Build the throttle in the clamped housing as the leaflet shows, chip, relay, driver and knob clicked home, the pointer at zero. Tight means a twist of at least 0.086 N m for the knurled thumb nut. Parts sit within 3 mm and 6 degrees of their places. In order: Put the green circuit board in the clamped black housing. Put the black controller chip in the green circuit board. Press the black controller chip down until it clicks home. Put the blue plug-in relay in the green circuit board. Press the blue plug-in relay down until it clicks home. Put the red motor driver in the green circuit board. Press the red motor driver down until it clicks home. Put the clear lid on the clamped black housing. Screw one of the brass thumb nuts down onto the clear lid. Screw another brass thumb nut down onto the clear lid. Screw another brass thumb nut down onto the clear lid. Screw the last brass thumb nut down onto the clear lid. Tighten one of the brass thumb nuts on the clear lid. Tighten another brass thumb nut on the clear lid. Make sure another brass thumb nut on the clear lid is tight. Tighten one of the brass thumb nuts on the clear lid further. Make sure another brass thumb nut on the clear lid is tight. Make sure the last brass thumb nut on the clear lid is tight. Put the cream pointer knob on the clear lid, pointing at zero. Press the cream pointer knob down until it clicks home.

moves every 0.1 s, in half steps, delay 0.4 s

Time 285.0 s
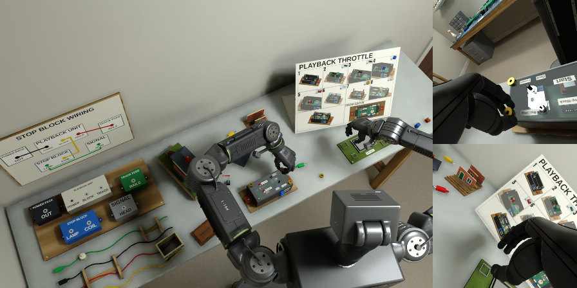C561 R630814431500600500451500587024t512521604i520558606m505558605r492534556l482533550e700760364 L566832407499600500414500550009t513472605i521451606m505450605r491464547l482465542e494773373

L499496496501394496500i500498499e485416474
L501496496501410496500
L501496496501418496500i500499500r500501501l500500501
L500498494499422497500m500499500r500500503e532426498
L501498492499422497500i499499500r500501504l500501503
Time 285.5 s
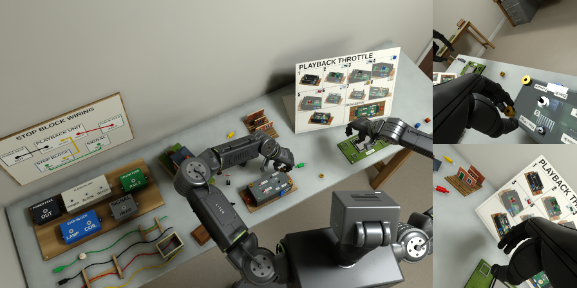C561 R630814431500600500451500587024t512521604i520558606m505558605r492534556l482533550e700761364 L565832408498600500401498488017t513476605i521447605m505446605r491464547l482465542e487765367

L501498496499418497500l501503504
L500496500503406497500r500502504l501501505e498544514
L499496502503388499500r500501504
L501496503503370499500r500501503e550530541
L504496501503360499500l500500501e593494551
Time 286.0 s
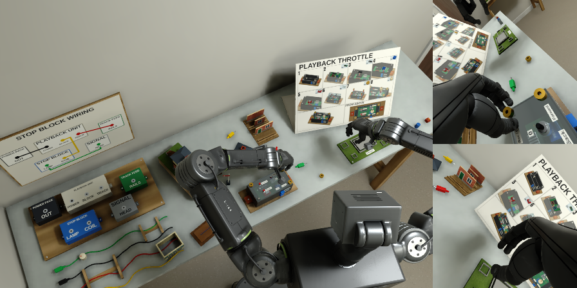C561 R630814431500600500451500587024t512521604i520558606m505558605r492534556l482533550e700760364 L566832407498600499421498439018t513476605i521446605m505446605r491464550l481466544e490749365

L504498499504356501500t500494500i500504500m500504500r500500501l500501501e635448551
L503498499503356503500e667418538
L499498497503362503500t500494500i500504500m500505500e675410517
L496498501503374503500t500498500i500504501m501500500e647438506
L494498500501402503500t500500499m500499500
